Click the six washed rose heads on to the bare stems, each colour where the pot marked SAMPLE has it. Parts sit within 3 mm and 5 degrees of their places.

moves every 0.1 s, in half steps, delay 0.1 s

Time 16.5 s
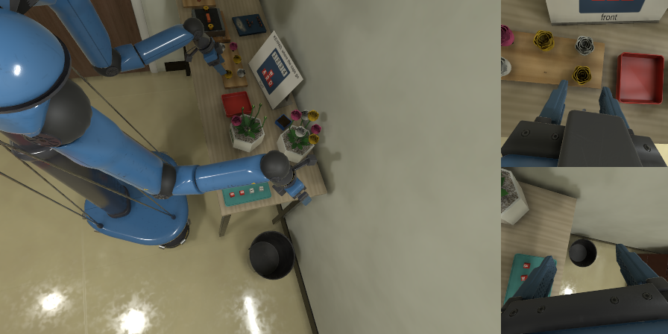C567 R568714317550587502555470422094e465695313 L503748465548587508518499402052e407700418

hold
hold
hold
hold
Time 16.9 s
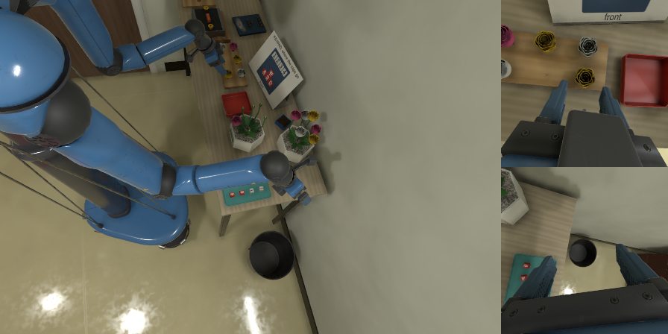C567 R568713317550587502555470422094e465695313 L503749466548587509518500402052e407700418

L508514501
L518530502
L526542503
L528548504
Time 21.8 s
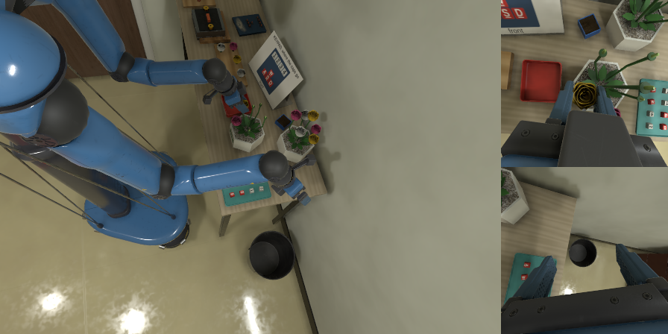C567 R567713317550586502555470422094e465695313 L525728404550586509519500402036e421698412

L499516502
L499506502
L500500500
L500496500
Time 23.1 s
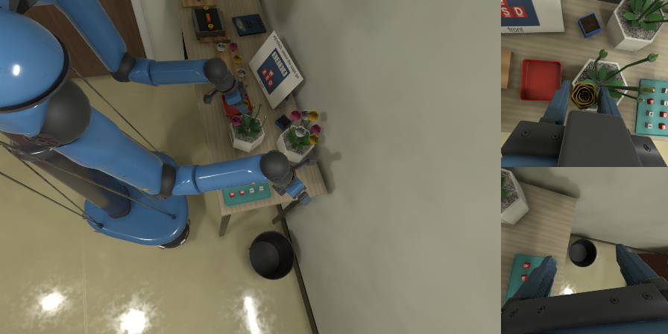C567 R568713317550587502555470422094e465695313 L526728404549587509519499402046e421698412

hold
hold
L492480499
L484462498
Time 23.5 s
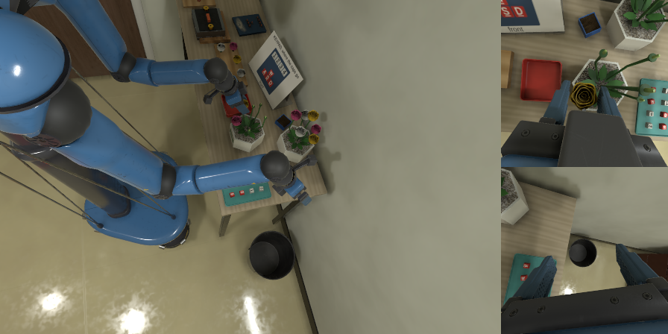C567 R568714317550587502555470422094e465695313 L525726404548587509519499402046e421698412

L478454507
L475454521
L473468550502502501500
L471488579502504501507
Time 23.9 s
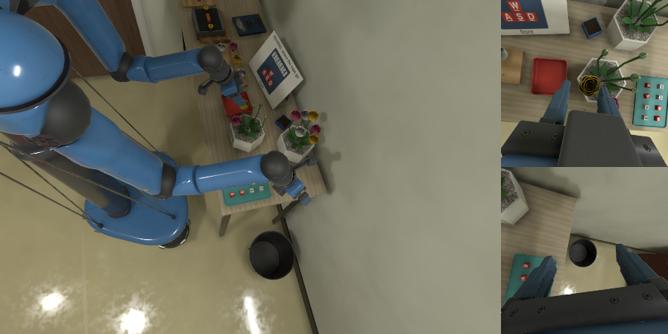C567 R568714317550587502555470422094e465695313 L520717410548587509519500402046e419699413

L479510594500504500500
L486528599499504497500
L490540598501504498500
L491546595503504499500
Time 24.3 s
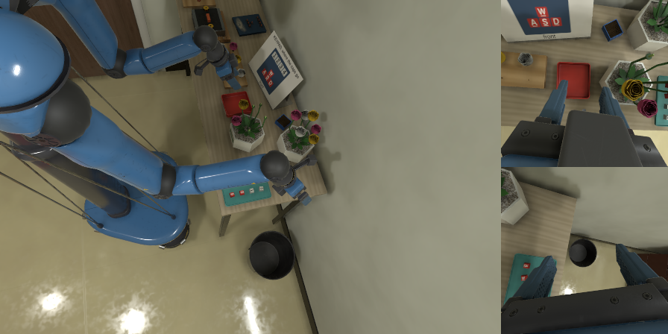C567 R568713317550587502555470422094e465695313 L516722431549587507515499401053e413700416

L495548592501504498500
L496550592501504498500
L496552592
L496554592501502498500
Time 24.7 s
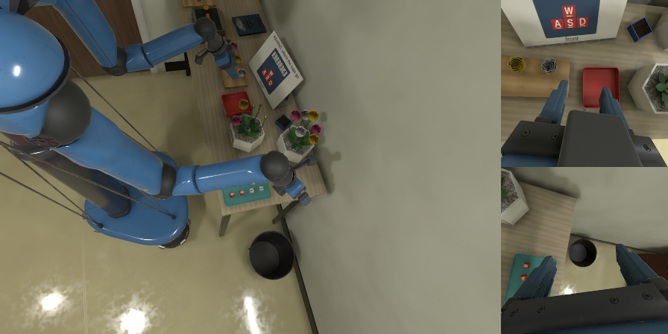C567 R568713317550587502555470422094e465695313 L515734452550586506512499401053e413700419

L503556586
L507556575
L511548553
L511538527
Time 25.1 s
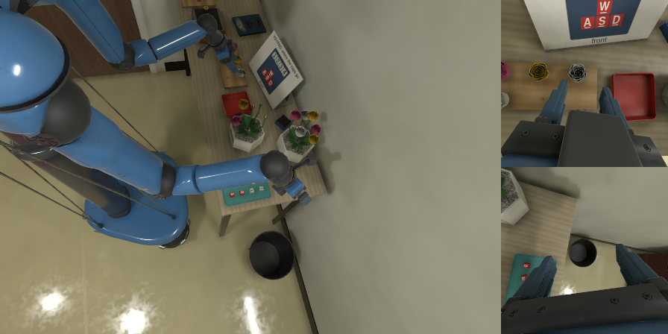C567 R568713317550587502555470422094e465695313 L516746468551586505511499401053e418698424

L507520509
hold
hold
L500498500
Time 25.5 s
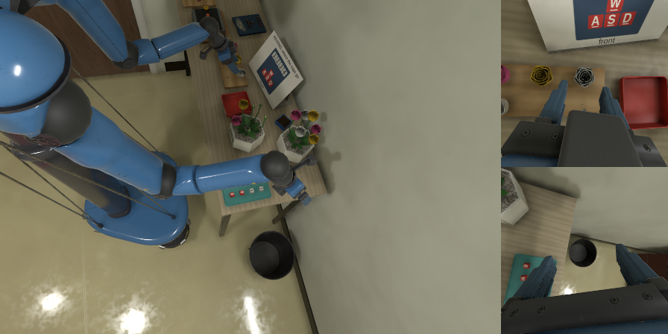C567 R568714317550587502555470422094e465695313 L517749469551586505511499401053e419698425

hold
L506508502
L514522503
L525534503
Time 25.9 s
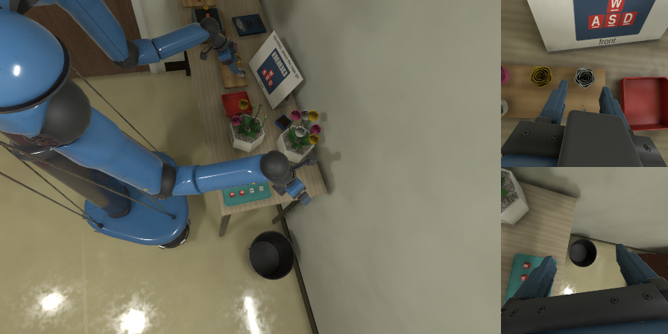C567 R568713317550587502555470422094e465695313 L519751470551586505511500401053e420698426

L528546504
L526546503
L519532500
L511518500500500500460
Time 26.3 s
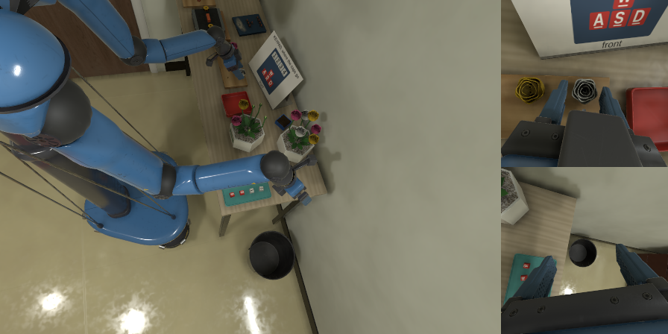C567 R568714317550587502555470422094e465695313 L524760470551586505511499401053e425696428

L504508501500500500460
L502502501501500498460
hold
L500500500500500500460
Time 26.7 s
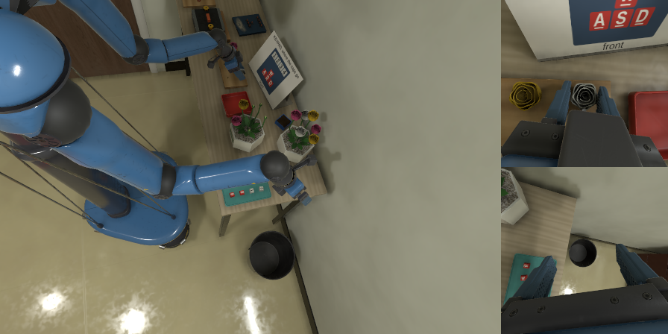C567 R568713317550587502555470422094e465695313 L525761471552585506511500401036e427696429

L500498500500500500490
L500498500500500500490
L498500499500500500490
hold
hold
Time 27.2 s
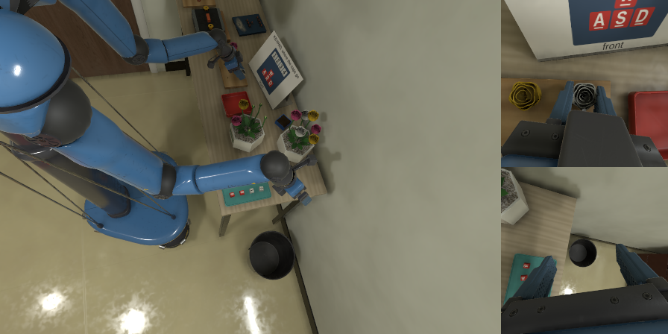C567 R568714317550587502555470422094e465695313 L525761471552586505511500401035e427696429

hold
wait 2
L500480500
L499460497
L499442480
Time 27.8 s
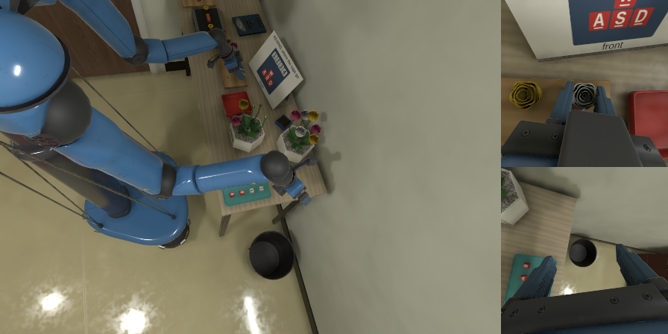C567 R568714317550587502555470422094e465695313 L525758471552585506511500401035e426696428

L497430461
L496428441
L492434427
L489440419
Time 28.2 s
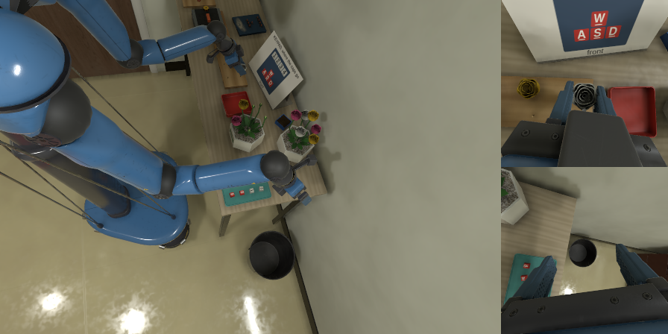C567 R568714317550587502555470422094e465695313 L525745463552585506511500401035e422697424

L486446416
L482450415
L478452413
L474456412
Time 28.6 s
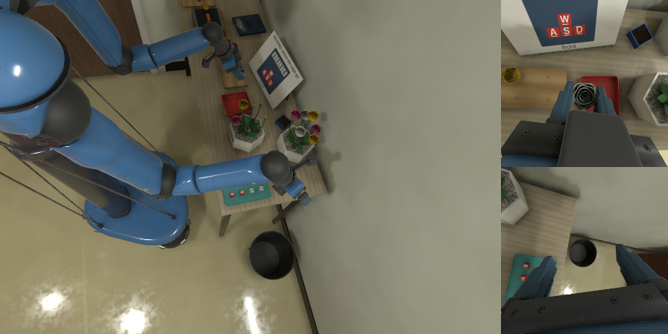C567 R568714317550587502555470422094e465695313 L521731442552585506512500401035e414699418

L472460411
L473462410
L476466406
L483470405
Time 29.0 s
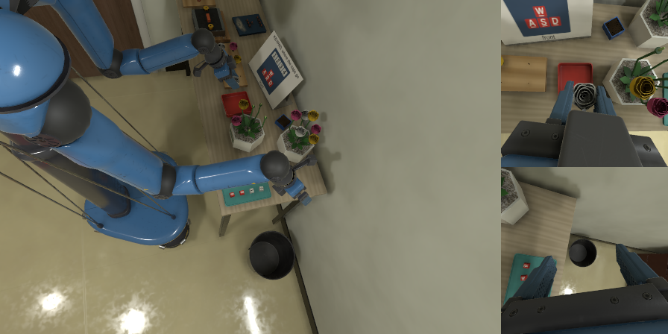C567 R568713317550587502555470422094e465695313 L514722422552585506512500401035e409700415

L492474404
L509480403
L526486403
L543494409
